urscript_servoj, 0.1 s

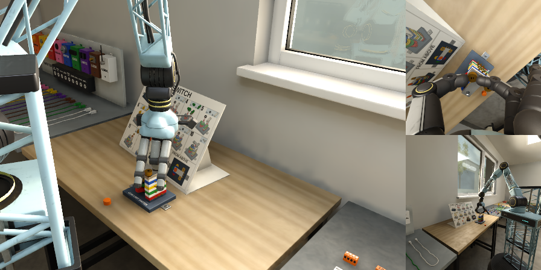R joints 110 30 50 134 -44 34 -173, 244 -418 118, 0 0 -100, -85 53 0, 14, tips 0 -21 158, 30 119 161, 0 16 160, -30 118 163. Torso joints 550. Camera -610 -166 636, 83 -37 -43, -39 -92 3
servoj([1.9115, 0.5224, 0.8787, 2.3307, -0.7601, 0.5960, -3.0188])
rq_move(232)
set_thumb([0.000, -0.021, 0.158])
set_index([0.030, 0.119, 0.161])
set_middle([0.000, 0.016, 0.160])
set_ring([-0.030, 0.118, 0.163])
set_torso([0.550])

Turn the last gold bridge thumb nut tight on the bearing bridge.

servoj([1.8531, 0.4936, 0.8081, 2.3326, -0.7006, 0.5663, -2.7425])
rq_move(255)
set_thumb([0.000, -0.011, 0.154])
set_index([0.030, 0.111, 0.168])
set_middle([0.000, 0.003, 0.154])
set_ring([-0.030, 0.110, 0.169])
set_torso([0.551])
